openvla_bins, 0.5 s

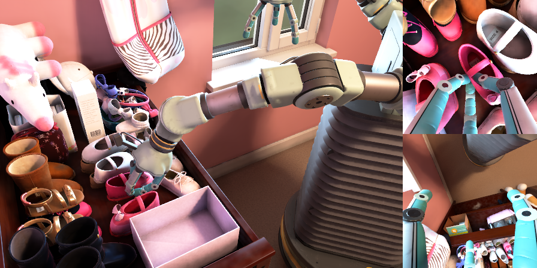R 211 -308 1002, -1 77 64, -28 61 -74, 142, tips 0 -82 147, 71 41 147, -71 41 147. L -164 135 818, -49 75 45, -43 -66 62, 4, tips 0 16 147, 7 -3 148, -7 -3 148. Camera 661, 1 -77 -64

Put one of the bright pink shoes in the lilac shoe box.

128 128 128 128 128 128 255 128 128 128 128 128 128 128 128 128 128 128 128 128 128 128 16 128 118 122 113 137 116 143 137 116
